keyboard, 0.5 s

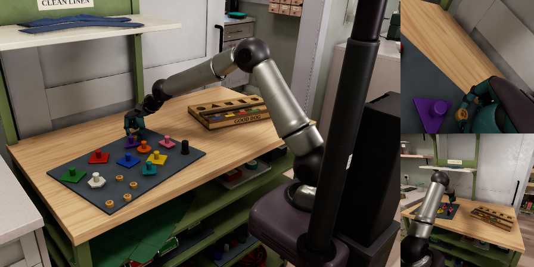R -235 600 1158, -5 100 2, -88 -5 48, 4, tips 12 33 123, 23 61 125, 7 44 71, -10 40 63, -21 39 57. Base. Camera 625, 1 45 89, 100 -2 0

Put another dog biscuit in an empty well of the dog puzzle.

> d1 r19 w2 x4 thumb 3 -8 5 index -1 7 5 middle 0 0 -5 ring 0 0 -4 little 0 1 -3
